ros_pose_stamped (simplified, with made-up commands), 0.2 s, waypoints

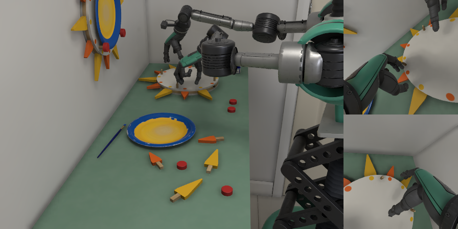R 732 -227 81, -19 8 -98, 89 -41 -20, 96, tips 16 -12 123, 24 106 124, 6 106 125, -10 40 66, -22 39 60. L 586 -71 64, 2 0 -100, -96 -29 -1, 43, tips 15 -18 124, 24 -76 126, 6 -76 125, -10 -40 66, -22 -39 60. Base. Camera 18 1131 603, 42 -78 -46, -89 -46 -3
right_pose: {position: {x: 0.7321, y: -0.2268, z: 0.0811}, orientation: {x: -0.838, y: -0.536, z: 0.058, w: 0.082}}
right_gripper: {position: 0.0960}
right_thumb: {thumb_x: 0.0156, thumb_y: -0.0120, thumb_z: 0.1231}
right_index: {index_x: 0.0239, index_y: 0.1058, index_z: 0.1243}
right_middle: {middle_x: 0.0060, middle_y: 0.1064, middle_z: 0.1254}
right_ring: {ring_x: -0.0097, ring_y: 0.0403, ring_z: 0.0659}
right_little: {little_x: -0.0215, little_y: 0.0387, little_z: 0.0596}
left_pose: {position: {x: 0.5857, y: -0.0707, z: 0.0644}, orientation: {x: -0.802, y: 0.598, z: -0.007, w: 0.004}}
left_gripper: {position: 0.0430}
left_thumb: {thumb_x: 0.0148, thumb_y: -0.0180, thumb_z: 0.1243}
left_index: {index_x: 0.0239, index_y: -0.0759, index_z: 0.1256}
left_middle: {middle_x: 0.0059, middle_y: -0.0760, middle_z: 0.1255}
left_ring: {ring_x: -0.0099, ring_y: -0.0399, ring_z: 0.0657}
left_little: {little_x: -0.0216, little_y: -0.0389, little_z: 0.0599}
base: {forward: 0.0000, left: 0.0000, turn_left: 0.000}

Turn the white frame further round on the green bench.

right_pose: {position: {x: 0.7320, y: -0.2271, z: 0.0808}, orientation: {x: -0.838, y: -0.536, z: 0.058, w: 0.083}}
right_thumb: {thumb_x: 0.0155, thumb_y: -0.0122, thumb_z: 0.1235}
right_index: {index_x: 0.0241, index_y: 0.1055, index_z: 0.1242}
right_middle: {middle_x: 0.0059, middle_y: 0.1061, middle_z: 0.1253}
right_ring: {ring_x: -0.0098, ring_y: 0.0403, ring_z: 0.0660}
right_little: {little_x: -0.0211, little_y: 0.0388, little_z: 0.0590}
left_pose: {position: {x: 0.5931, y: -0.0597, z: 0.0621}, orientation: {x: -0.847, y: 0.532, z: -0.004, w: 0.008}}
left_gripper: {position: 0.0428}
left_thumb: {thumb_x: 0.0150, thumb_y: -0.0181, thumb_z: 0.1243}
left_index: {index_x: 0.0239, index_y: -0.0760, index_z: 0.1256}
left_middle: {middle_x: 0.0059, middle_y: -0.0760, middle_z: 0.1254}
left_ring: {ring_x: -0.0099, ring_y: -0.0399, ring_z: 0.0658}
left_little: {little_x: -0.0214, little_y: -0.0389, little_z: 0.0600}
base: {forward: 0.0001, left: 0.0002, turn_left: 0.000}
